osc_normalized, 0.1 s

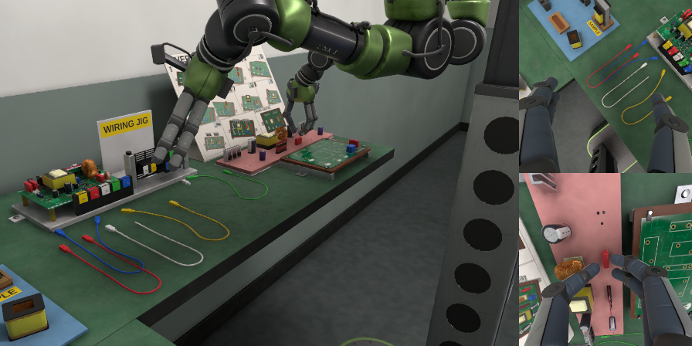R 460 -175 61, 0 0 -100, -100 0 0, 15, tips 0 -17 145, 12 15 147, -12 15 146. L 283 489 214, 30 40 -87, 73 -68 -6, 126, tips 0 75 145, 12 -74 147, -12 -74 147. Base. Camera -206 908 418, 56 -74 -37, -80 -60 1

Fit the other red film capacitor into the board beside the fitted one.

[0.000, 0.000, 0.000, 0.000, 0.000, 0.000, 0.77, 0.000, 0.000, 0.000, 0.000, 0.000, 0.000, 0.000, 0.000, 0.000, 0.000, 0.000, 0.000, 0.000, 0.000, 0.000, -1.00, 0.000, 0.000, 0.000, 0.000, 0.000, 0.000, 0.000, 0.000, 0.000, 0.000, 0.000, 0.000]
